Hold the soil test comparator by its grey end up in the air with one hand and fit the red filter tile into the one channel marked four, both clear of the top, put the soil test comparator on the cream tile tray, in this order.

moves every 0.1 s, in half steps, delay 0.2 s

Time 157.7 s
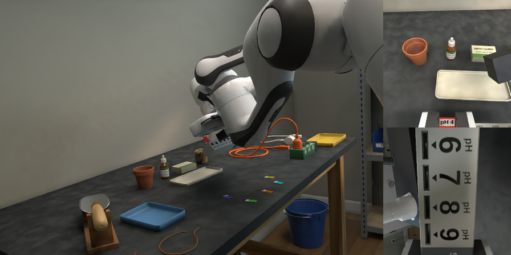C509 R530559538533568435448571548040e610495515 L504547519436551558566499575015e552491382

L502502498500500498500
L503504496
L505504497
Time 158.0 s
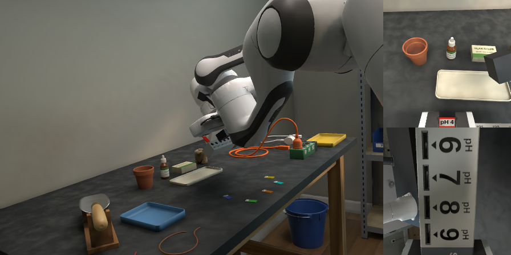C509 R530559538533568435448571548040e610495515 L504547519436551557566499575015e552491382

L505506497
L507510493
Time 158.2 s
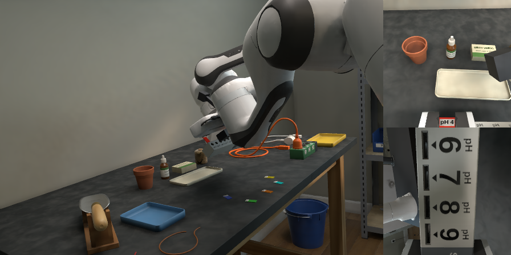C509 R530559538533568435448571548040e610495515 L504548519436551558566498575015e552491382

L510512492
L510512492e514496500
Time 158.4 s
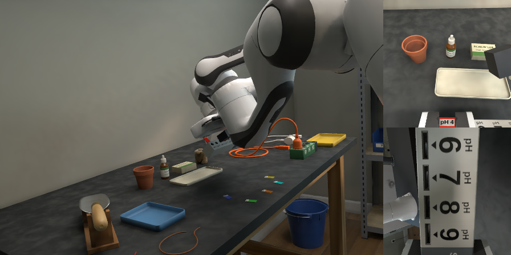C509 R530559538533568435448571548040e610495515 L505548519436551558566498575015e552490381

L509512493
L507510493
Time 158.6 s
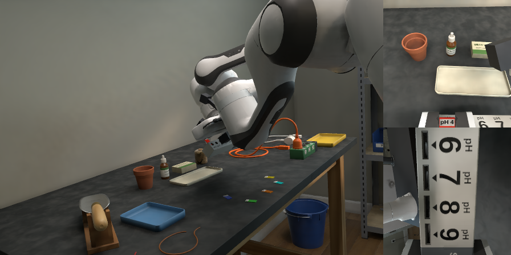C509 R530559538533568435448571548040e610495515 L506550518436551558566498575015e553490381

L505508495
L503504496
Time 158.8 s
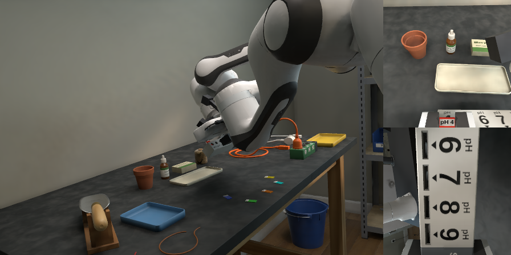C509 R530559538533568435448571548040e610495515 L507551517437551558567498575015e554489381

hold
hold
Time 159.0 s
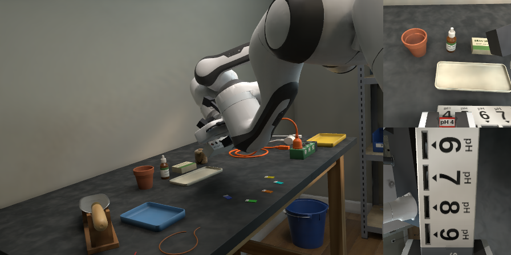C509 R530559538533568435448571548040e610495515 L508552516436551558566498575015e555489381

hold
L500500500500500500513
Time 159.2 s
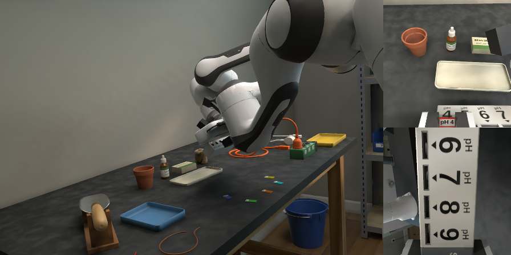C509 R530559538534568435448571548040e610495515 L508552516436551558566498575015e555489381

hold
hold
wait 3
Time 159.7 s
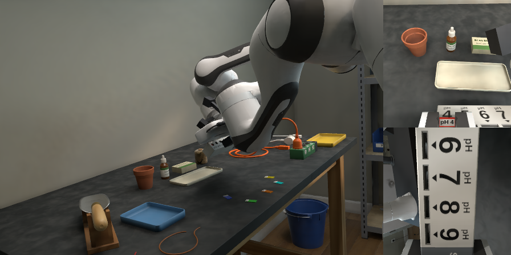C509 R530559538534568435448571548040e610495515 L508552516436551558566498575015e555489381

hold
hold
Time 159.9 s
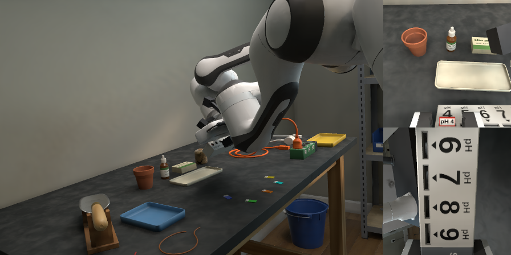C509 R530559538533568435448571548040e610495515 L508552516436551558566498575028e555489381

L502490498
L505476493
L510456475
R500500502 L515446460
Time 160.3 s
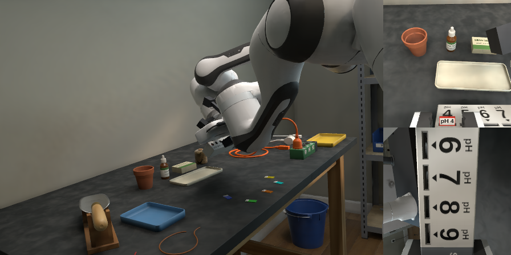C509 R530559538533568435448571548040e610495515 L508551516436551558566499575028e555489381

R495502503502500502500 L517446446
R490506508505500507500 L516456440
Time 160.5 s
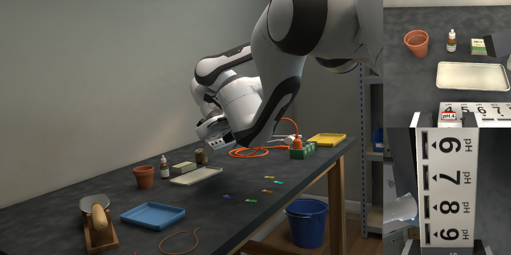C509 R530559538533568435448571548040e610495515 L509547514436551558566498575028e556485378

R483510517512500514500 L511468451
R475514526519502520500 L507480471
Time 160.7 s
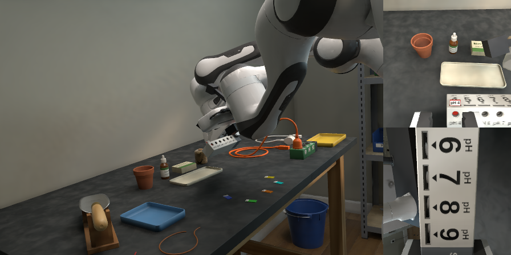C509 R529559538533569435447570548040e610496515 L511541508436551558567498574028e557479372

R468520531523502522500 L504496489
R464522532524502524500 L501498496
